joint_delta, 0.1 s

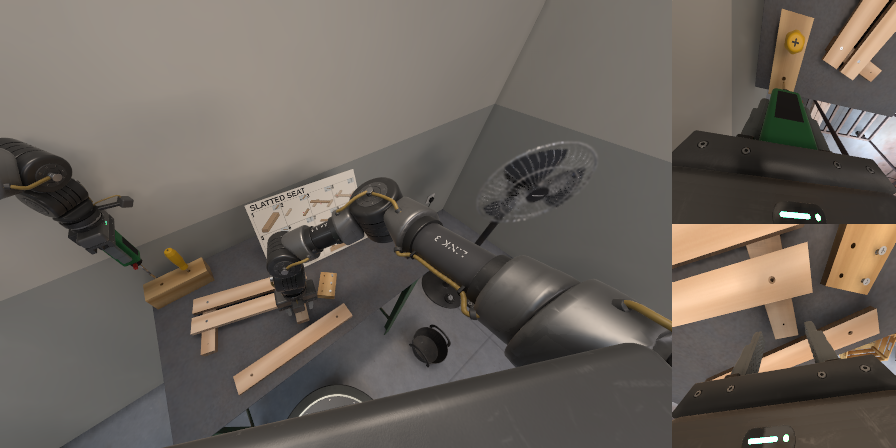R joints 76 -12 -119 78 -62 -8 -7, 420 51 64, 0 0 -100, 15 -99 0, 56. L joints 104 45 -128 68 -68 19 49, 581 503 254, -1 0 -100, -91 -42 0, 42. Torso joints 897. Base. Camera 130 -12 770, 66 -12 -75, -17 -98 0

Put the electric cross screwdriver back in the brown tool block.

R500501500502500499502500 L493500502502506493504490
